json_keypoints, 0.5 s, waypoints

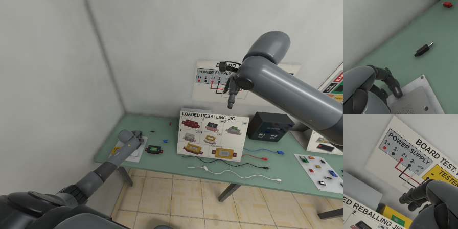R 597 -88 475, 0 0 -100, 100 0 0, 96, tips 17 -13 122, 29 106 124, 6 107 125, -18 107 121. L 568 418 10, 2 1 -100, -96 -28 -2, 34, tips 17 -12 111, 27 -81 112, 6 -44 75, -13 -40 67. Base. Camera 131 24 742, 72 22 -66, 29 -96 0
{"right": {"points": [597.1, -88.0, 595.0, 539.1, -87.9, 475.0, 655.1, -88.0, 475.0], "thumb": [16.9, -12.7, 121.9], "index": [29.1, 105.9, 123.5], "middle": [5.6, 107.0, 124.6], "ring": [-18.0, 106.8, 121.1]}, "left": {"points": [566.0, 415.9, 129.8, 542.3, 410.0, 9.2, 593.9, 425.0, 10.3], "thumb": [17.4, -12.0, 110.7], "index": [27.0, -80.7, 112.1], "middle": [5.6, -43.9, 74.7], "ring": [-13.1, -40.3, 66.7]}, "base": [0.0, 0.0, 0.000]}

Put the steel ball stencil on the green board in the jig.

{"right": {"points": [597.2, -87.9, 594.9, 539.2, -87.8, 474.9, 655.2, -87.9, 474.9]}, "left": {"points": [565.6, 415.8, 129.1, 545.2, 410.8, 8.7, 590.2, 423.8, 9.6], "thumb": [17.4, -15.9, 110.5], "index": [27.0, -75.8, 111.1], "middle": [5.6, -44.0, 70.0], "ring": [-13.2, -40.4, 62.0]}}
